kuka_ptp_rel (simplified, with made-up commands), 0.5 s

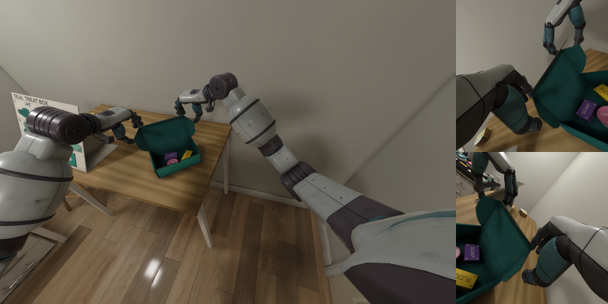R joints 67 24 -21 99 51 -70 -18, 851 -114 183, 32 16 -94, 65 68 33, 50, tips 21 23 153, 30 93 155, 6 93 155. L joints 68 36 -33 108 43 -64 6, 818 124 184, 35 -9 -93, -76 55 -34, 50, tips 21 -23 154, 30 -93 155, 6 -93 154. Torso joints 447. Base. Head -24 46. Camera 206 -33 584, 64 -28 -72, -40 -91 0

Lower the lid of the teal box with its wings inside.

R: PTP_REL {A1 -1.85, A2 -0.13, A3 -1.40, A4 3.47, A5 0.75, A6 2.12, A7 -4.11}
R: GRIP(49.4)
L: PTP_REL {A1 -0.76, A2 -0.95, A3 -2.10, A4 2.65, A5 -2.05, A6 2.07, A7 -2.95}
L: GRIP(50.6)
